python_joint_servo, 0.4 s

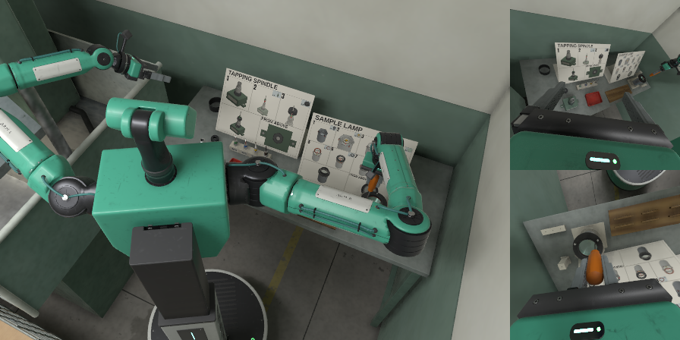R joints 77 126 -92 116 -89 75 -159, 206 -673 1096, -1 -1 -100, 52 85 -1, 25. L joints 126 44 -117 113 135 -28 173, 562 42 1345, 23 -78 -58, -85 -45 27, 110. Torso joints 793. Base. Camera -562 -188 2283, 59 -5 -81, -9 -100 -1
right.servo_j([1.337, 2.197, -1.611, 2.021, -1.555, 1.310, -2.771])
right.gripper.move(0.025)
left.servo_j([2.198, 0.776, -2.039, 1.978, 2.350, -0.493, 3.012])
left.gripper.move(0.110)
torso.move(0.793)
base.move(0.000, 0.000, 0.000)

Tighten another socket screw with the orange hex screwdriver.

right.servo_j([1.330, 2.199, -1.629, 2.051, -1.568, 1.287, -2.742])
right.gripper.move(0.000)
left.servo_j([2.198, 0.776, -2.039, 1.977, 2.350, -0.492, 3.013])
